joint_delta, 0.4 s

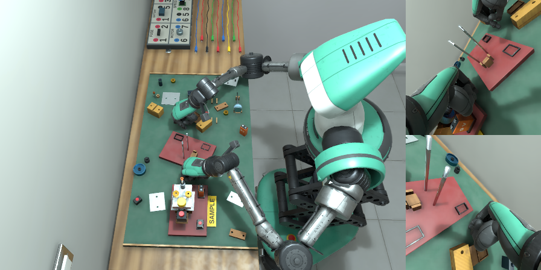R joints 75 29 -52 101 41 -96 45, 586 -83 29, -8 -5 -100, 99 9 -9, 0, tips 21 44 80, 17 47 124, 6 43 74, -10 40 66, -22 39 59. L joints 69 52 -50 119 53 -77 23, 547 140 29, 12 10 -99, -86 51 -5, 0, tips 21 -44 80, 17 -48 124, 6 -43 75, -10 -40 66, -22 -39 59. Torso joints 162. Base. Camera 497 733 1157, 1 -57 -82, -100 -2 0

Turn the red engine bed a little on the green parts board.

R509498506498507491496500t501500500i500500500m500500500r500500500l501499501 L508501507502511490498500t500500499i500500500m500500500r500500500l500500500 B500500500
